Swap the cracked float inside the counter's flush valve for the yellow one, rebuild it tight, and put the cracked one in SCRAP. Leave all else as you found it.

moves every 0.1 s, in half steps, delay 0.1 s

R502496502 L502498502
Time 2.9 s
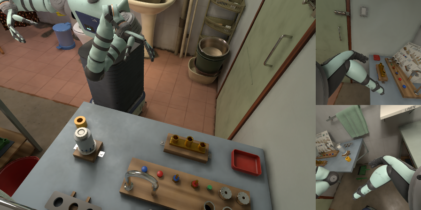C548 R357610448586550488467537413081t513490603i518589604m503590605e288612529 L486599395512560421401505489081t513510603i518411604m503411605e431642424

R502488504e502490500 L504490504
R504472504498500500500e504464510 L504472506498500500500e502480512
R504456506e506444514 L504456506e505466522
R504446506498500502500e508440512 L504448506e505458526
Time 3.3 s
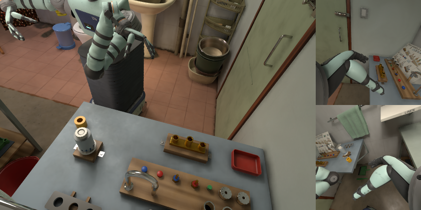C548 R357604449586549488467536413081t513490603i518589604m503590605e289605532 L487593396512560421401505489081t513510603i518411604m503411605e432636426

R502448504e510442508 L504448504500500502500e505458526
R500458500502500500500e510450508 L502458498e507466530
R500472496e510456508 L498470494e509480536
R500486494e508470506 L498486496502500498500e507494534
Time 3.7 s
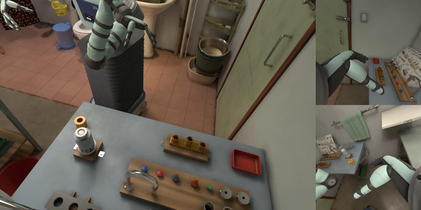C548 R357595449586550488467536413081t513490603i518589604m503590605e291592534 L487583396512560421401504489081t513510603i518411604m503411605e433628432

R500498498e504490502 L500498498e502504518
Le500504504
hold
hold
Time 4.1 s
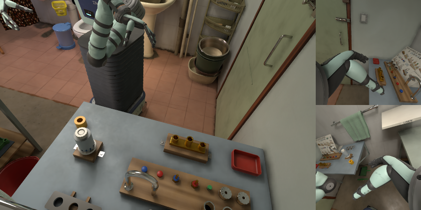C548 R357595448586550488467536413081t513490603i518589604m503590605e291591535 L486584395512560421401505489081t513510603i518411604m503411605e434628434

hold
R504494504500500500500 B501502501
B505508503
B512518505
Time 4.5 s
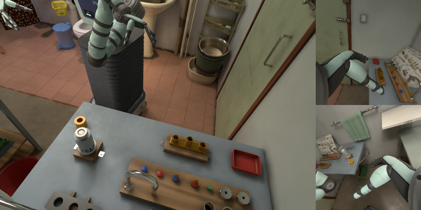C548 R358595448586549488467536413081t513490603i518589604m503590605e292591533 L487583395513560421401505488081t513510603i518411604m503411605e435628433

R506498492 B518527508
L510506488 B522535511
B527542513
B530547514
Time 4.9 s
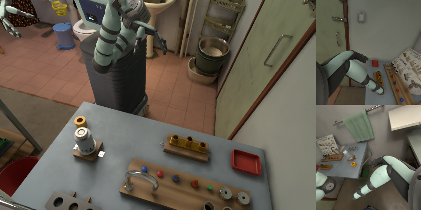C548 R370595429586550491470536412081t513490603i518589604m503590605e302591512 L501584380515560422401505485081t513510603i518411604m503411605e447628417

B533551516
B534554517
B535555517
B534554517
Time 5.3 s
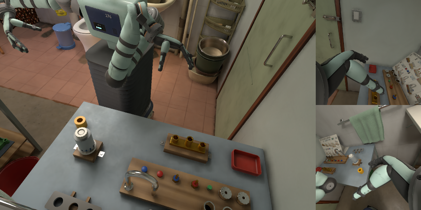C548 R389595402587550496475536410081t513490603i518589604m503590605e317591482 L523584360519560422402505480081t513510603i518411604m503411605e467628394

B533551516
B530547515
B527542513
B522535511
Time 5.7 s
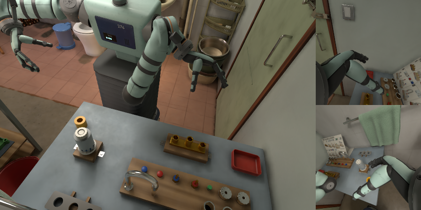C548 R409595378587550500479537409081t513490603i518589604m503590605e332591455 L545584342522560423403505476081t513510603i518411604m503411605e487628374

B517527509
B512518506
B506509503
hold
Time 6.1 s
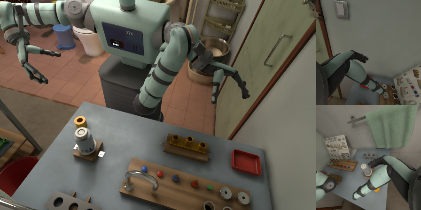C548 R418595368587550502481537409081t513490603i518589604m503590605e339591445 L554584335524560424404505474081t513510603i518411604m503411605e495628366

hold
hold
hold
hold
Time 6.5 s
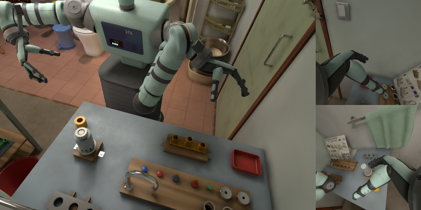C548 R417595369587550501481536409081t513490603i518589604m503590605e339591444 L553583337524560424404505474081t513510603i518411604m503411605e495628367

hold
hold
hold
E499503
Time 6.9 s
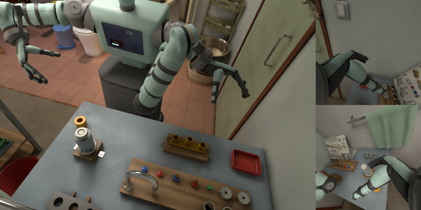C548 R417595369587550501481536409081t513490603i518589604m503590605e339591444 L553584336524560424404505474081t513510603i518411604m503411605e495628367

E493520
E485543
E479560
E480557
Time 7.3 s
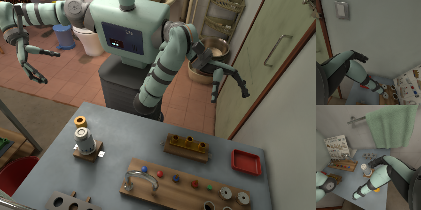C548 R417595369587550501481536409081t513490603i518589604m503590605e339591444 L553584336524560424404505474081t513510603i518411604m503411605e495628367

hold
hold
hold
hold
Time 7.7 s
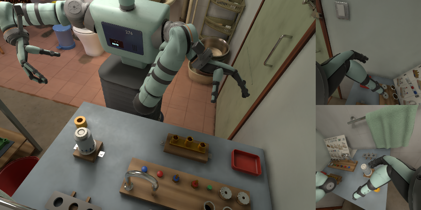C548 R417595369587550501481536409081t513490603i518589604m503590605e339591444 L553584336524560424404505474081t513510603i518411604m503411605e495628367

hold
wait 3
R506494500502500496500
R514490500506502488500
R522484499511506478500e502504490
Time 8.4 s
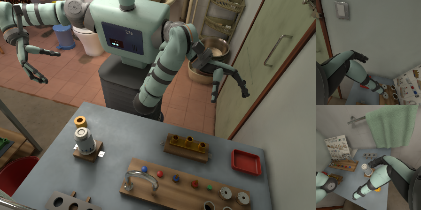C548 R418594369589546502482539410081t513490603i518589604m503590605e339592443 L553584336524560424404505474081t513510603i518411604m503411605e495628367

R528478497517508467500e502502490
R534470495525508457500e505508482
R538462491532510447500e507512476
R540456487540512439500e509512474
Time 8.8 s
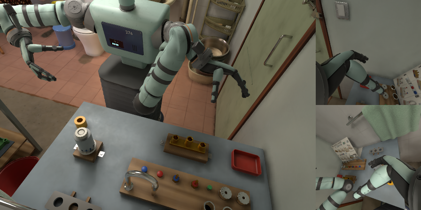C548 R425587367599515501492560420081t513490603i518589604m503590605e340593440 L553584336524560424404505474081t513510603i518411604m503411605e495628366

R541448483550514432500e511514470
R539444479561514424500e513514468
R533442471571512418500e515516465
R527442463581512413500e517516461
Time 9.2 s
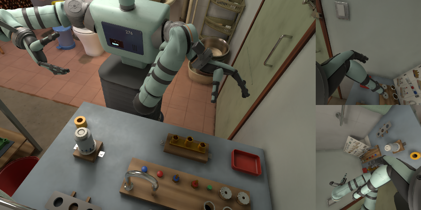C548 R433574361591461485529584455081t513490603i518589604m503590605e343595433 L553583336524560424404505474081t513510603i518411604m503411605e495628367

R522450453591510409500e519516459
R516458443601506405500e523514457
R512470436611502404500e527514457
R512488432619498400500e530514455
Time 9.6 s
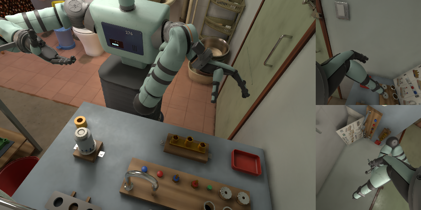C548 R435564346549439438583555512081t513490603i518589604m503590605e348597424 L553584336524560424404505474081t513510603i518411604m503411605e495628367

R514508428624496398500
R517528425628496398500
R521544427630498398500
R526556435630504398500e540504455
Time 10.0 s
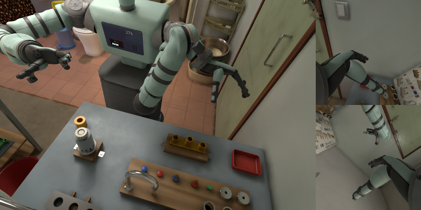C548 R438572328523497403588458522081t513490603i518589604m503590605e355599414 L553584336524560424404505474081t513510603i518411604m503411605e495628367

R528568443627516400500e542498455
R526576453621530408500e544496455
R517574469609540426500e543494459
R508568486592544447500e541490465
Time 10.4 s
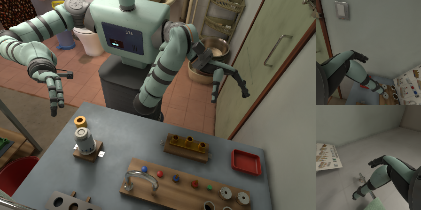C548 R443591318527564428537424447081t513490603i518589604m503590605e365599404 L553584336524560424404505474081t513510603i518411604m503411605e495628366

R504562502577546465500e539488469
R499554516569546478500e537486471
R497546528560542488500e535486475
R497540536552540496500e533488477
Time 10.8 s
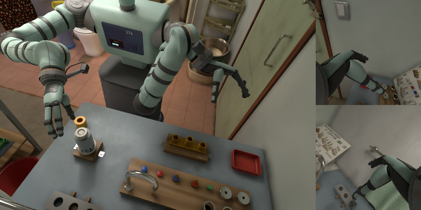C548 R444605321524589462499461408081t513490603i518589604m503590605e373596398 L553584336524560424404505474081t513510603i518411604m503411605e495628367

R495532538546536504500e533488479
R495524540540532507500e533488481
R497514540532526509500e529488485
R495508536526522513500e526490487
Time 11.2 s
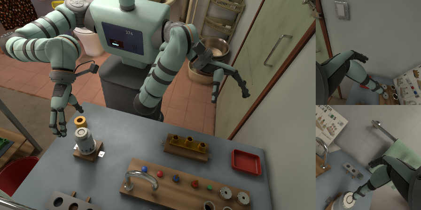C548 R442612330514598486476489404081t513490603i518589604m503590605e379594395 L553584336524560424404505474081t513510603i518411604m503411605e495628367

R493502532522518515500e524492487
R495498528516514513500e522494489
R497496520512510510500e518496493
R497494516508506510500e516496495
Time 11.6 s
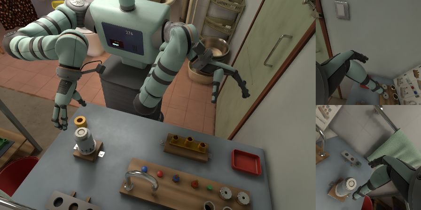C548 R441613336504600497466499406081t513490603i518589604m503590605e384592392 L553584336524560424404505474081t513510603i518411604m503411605e495628367

R498494514506504508500e512500494
R498496510504504504500e508502496
R500496506502502502500
hold
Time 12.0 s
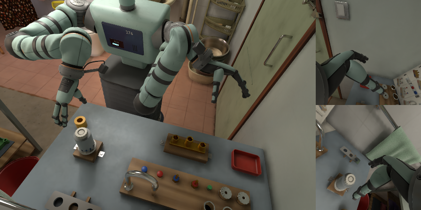C548 R441612338500600500463500407081t513490603i518589604m503590605e385591392 L553584336524560424404505474081t513510603i518411604m503411605e495628367

hold
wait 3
R500494504
hold
hold
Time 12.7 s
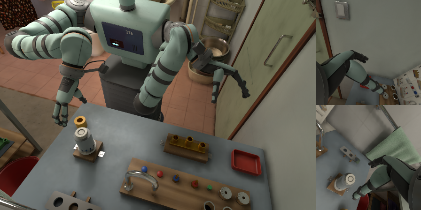C548 R441612338500600500463500407081t513490603i518589604m503590605e385590392 L553584336524560424404505474081t513510603i518411604m503411605e495628367

hold
R498506502500508500500t500502500i500499500m500499500
R498516500498516500500t500507502i500495501m500497500
R500526498498522500500t500504501i500496501m500495500
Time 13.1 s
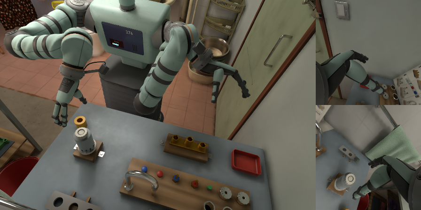C548 R440614338500600500458500409081t513492604i518587605m503589605e386590391 L553584336524560424404505474081t513510603i518411604m503411605e495628367

R502534498500530500500t500506501i500494501m500495500
R502538498500534500500t500505500i500494500m500495500
R500540496500534500500t500507500i500493500m500493500
R500540496500534500500t500503500m500495500
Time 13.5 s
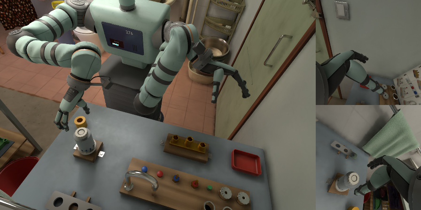C548 R441623336500600500437500423068t513499605i518579605m503582605e390589390 L553584336524560424404505474081t513510603i518411604m503411605e495628367

R500538498498532500500t500503500i500495500m500495500e524490493
R500538498498526500500t500504500i500495500m500495500
R500534500500518500500t500506500i500493500m500493500
R500532502500510500500t500510500i500490500m500489500
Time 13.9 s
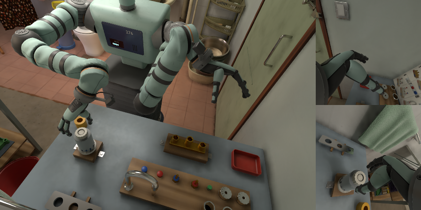C548 R441632335500600500422500437057t513504605i518572605m504575605e395588389 L553584336524560424404505474081t513510603i518411604m503411605e495628367

R500528502t500510500i500488500m500488500
R498514502t500510500i500490500m500488500
Rt500509500m500495500
R500498504t500503500i500501500m500495500
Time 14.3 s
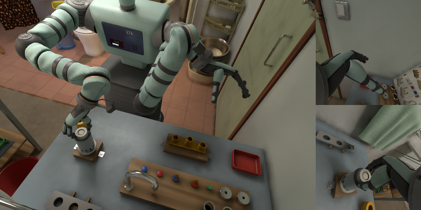C548 R441637335500600499422500438036t513514605i518563606m504562606e395590389 L553584336524560424404505474081t513510603i518411604m503411605e495628367

Rt500503499i500495499m500499499
Rt500511498i500489498m500496499
Rt501519495i499484496m500493497
Rm500493498
R500496504500492500500t501520495i499484496m500492498
R500496504500454500500
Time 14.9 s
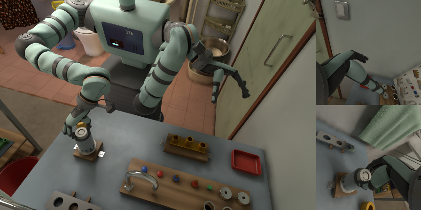C548 R441637335500600500423500436033t513516604i518561605m503561605e395591389 L553584336524560424404505474081t513510603i518411604m503411605e495628367

R500496504500412498500
R500496506500394498500
R500496506500392500500
R500496504500390500500
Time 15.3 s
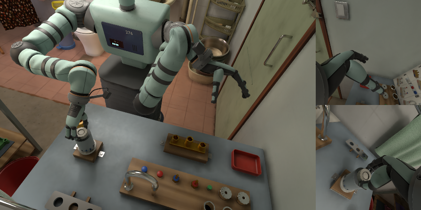C548 R441637335500600501486501401032t514516604i518562605m503561605e380604396 L553584336524560424404505474081t513510603i518411604m503411605e495628367

R500496504498390500500
R500496506498390498500
R500498504500390498500
R498498504500390500500
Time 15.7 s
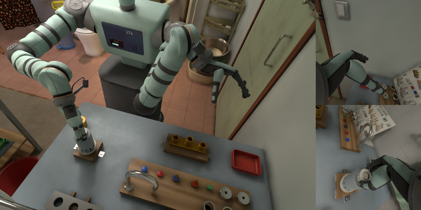C548 R441637335500600500564500423032t513516604i518562605m503561605e373609401 L553584336524560424404505474081t513510603i518411604m503411605e495628367

R498496504500390500500e533510483
R500496504500390500500
R500496504500392498500
R498496504500392500500
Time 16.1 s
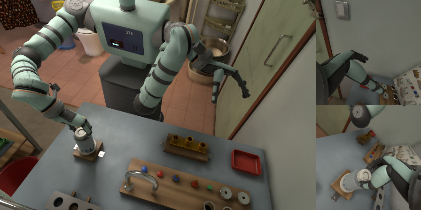C548 R441637335500600500600500497032t513516604i518562605m503561605e383608395 L553584336524560424404505474081t513510603i518411604m503411605e495628367

R500496504500396500500
R500496504500416500500
R500496504498440502500
R498496504498450502500
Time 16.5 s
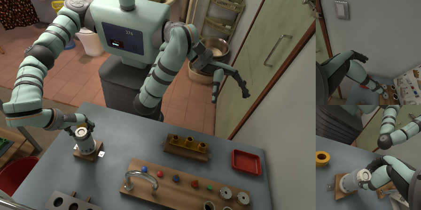C548 R441637335501600500581499558032t513516604i518561605m503561605e401599388 L553584336524560424404505474081t513510603i518411604m503411605e495628367

R498496502500452502500t500519495
R498496504498464502500t500509499i499493499m501496499e616444496
R498496510498482504500t499499500i500499500m500499500e578460503
Rt499498500i500500499m500501500e530486501
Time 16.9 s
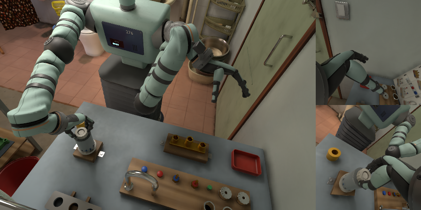C548 R441636335501600500563500578034t514515605i518562606m503561605e422588387 L554584336524560424404505474081t513510603i518411604m503411605e495628367

R498496506500502502500t499499500i500501500m500502500e484512497
R496496504500518500500t499499500i500502500m500503500e426540493
R498498506500536500500t499497500i500503500m500503500
R496496508500548500500t499495500i500506500m500506500
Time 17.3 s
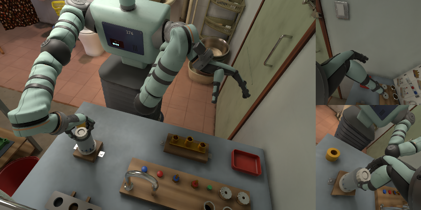C548 R441636335500600500573500569039t514513605i518565606m503564605e410596387 L553584336524560424404505474081t513510603i518411604m503411605e495628367

R498498506500552500500t499497500
R498498504500560498500i499502500
R498496504500582498500m501501500
R498496504500602500500i500499500
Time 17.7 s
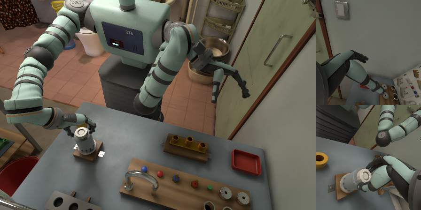C548 R441636335499600500597501526047t513510605i518569605m503569605e391605392 L554584336524560424404505474081t513510603i518411604m503411605e495628367

R498498504498608498500e422548543
R498498502498608498500
R500496502500608498500
R502496502500608498500e465502519
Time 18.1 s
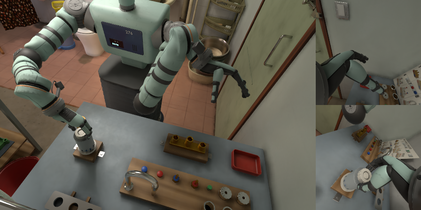C548 R441636335499600500584501446047t513510605i518569606m504569605e376611400 L553584336524560424404505474081t513510603i518411604m503411605e495628367

R502498502498608498500
R500498502498608498500
R500496502500608498500
R502496502500608500500
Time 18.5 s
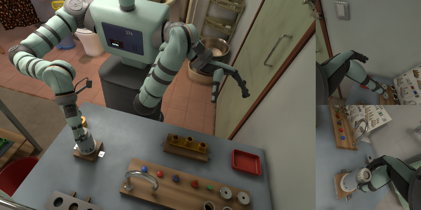C548 R441637335500600500517500401047t513510605i518569606m504569605e376608399 L553584336524560424404505474081t513510603i518411604m503411605e495628366

R502496500500608500500
R502496500500608500500t500505500i500496500m500495500
R500496502502608500500t500510500i500490500
R500494502500592502500t500505500i500495500m500495500
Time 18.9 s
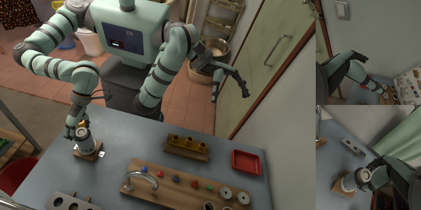C548 R441637335501600500439501421039t513514605i518565606m504565605e389598391 L553584336524560424404505474081t513510603i518411604m503411605e495628366

R500494502500552502500t500504500i500494500m500495500e545446484
R498494504500518502500t500501500i499497500m500499500
R498494506500502500500t501509498i499493498m500498499
R498496504500480500500t502517496i499488497m500496498
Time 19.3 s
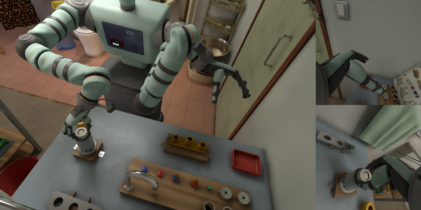C548 R441637335500600499422500437035t513516605i518563606m504563605e395591389 L553584336524560424404505474081t513510603i518411604m503411605e495628367

R500496504502438500500t502521495i499485496m500494498
R500496504502404498500t501518496i499486497e433578532
R498496504500394498500
R498496504498392500500t500518495i499485496
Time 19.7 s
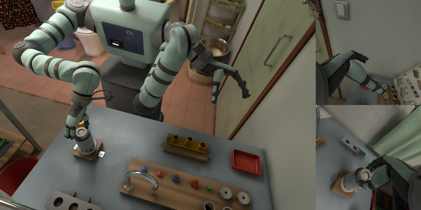C548 R441637335500600501474501404033t514517604i518563605m503562605e382604394 L553584336524560424404505474081t513510603i518411604m503411605e495628367

R500496504498390500500
R500496504500390500500
R498496504500392498500
R498496502500392498500e500520506
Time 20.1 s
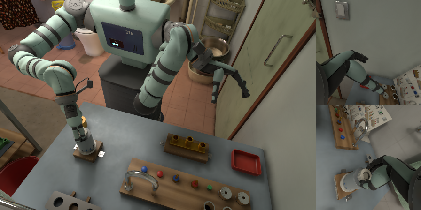C548 R441637335499600500554501416033t513518604i518563605m503563605e373610401 L553584336524560424404505474081t513510603i518411604m503411605e495628367

R500494502500392498500
R500494502500392498500
R500496502500392498500
R500494502500392500500
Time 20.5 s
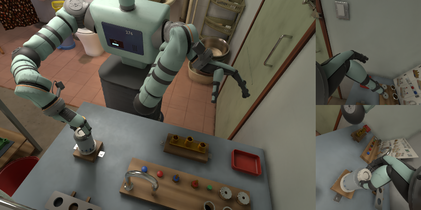C548 R441637335500600500599500483033t513517604i518563605m503563605e381610397 L553584336524560424404505474081t513510603i518411604m503411605e495628367

R500494502500392500500
R502494502498402500500
R502494504498424500500
R500494504500444502500
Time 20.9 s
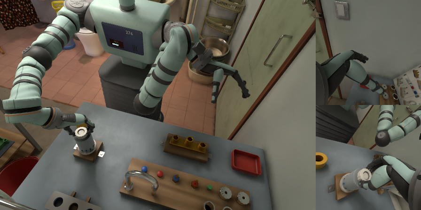C548 R441636335501600500585499552033t513517604i518562605m503562605e399600389 L553584336524560424404505474081t513510603i518411604m503411605e495628367

R500494504500450502500
R500494504498454502500t499515497i500488498m501496499
R500494506498470502500t500506499i500495499m500498499e600448497
R500494510498486504500t500499500i499500500m500501500e570464500
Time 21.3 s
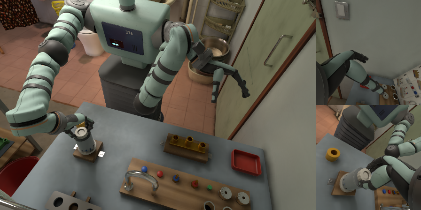C548 R441636335501600500564499577033t514517604i519563605m503563605e419590387 L553584336524560424404505474081t513510603i518411604m503411605e495628367

Rt500498500i499501500e530484501
R498494508500498502500t499499500i500502500m500502500
R498496508t499498500i500502500m500503500e498502500
Rt499495500i500504500m500505500e498502502
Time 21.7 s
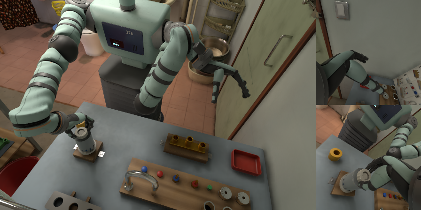C548 R441636335500600500562500579038t513514604i518565605m503565605e423588387 L553584336524560424404505474081t513510603i518411604m503411605e495628366

hold
hold
R500494512t500499500e478516497
R498490508500506500500e456530498
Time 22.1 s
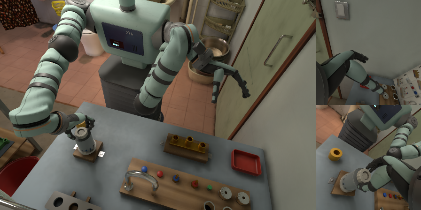C548 R441636335500600500562500579046t513510604i518568605m503568605e421589387 L554584336524560424404505474081t513510603i518411604m503411605e495628367

R496492502500532500500e422560503
R496498504500560500500e400586511
R498500508500574498500
R498498506500590498500
